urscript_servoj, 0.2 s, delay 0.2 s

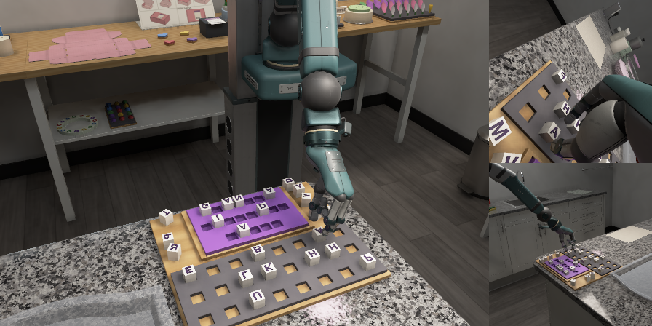R joints 16 34 107 -2 -26, 628 -168 54, 2 -28 -96, 100 7 0, 15, tips 15 26 124, 15 68 126, 7 44 74. Torso joints 682. Base. Camera 1143 -484 561, -80 26 -54, 31 95 0
servoj([0.2865, 0.6011, 1.8728, -0.0277, -0.4468])
rq_move(216)
set_thumb([0.015, 0.026, 0.124])
set_index([0.015, 0.068, 0.126])
set_middle([0.007, 0.044, 0.074])
set_torso([0.682])
set_base([0.000, 0.000, 0.0000])

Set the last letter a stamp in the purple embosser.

servoj([0.2846, 0.6077, 1.8710, -0.0330, -0.4454])
set_middle([0.007, 0.044, 0.075])
set_base([0.000, 0.000, 0.0002])
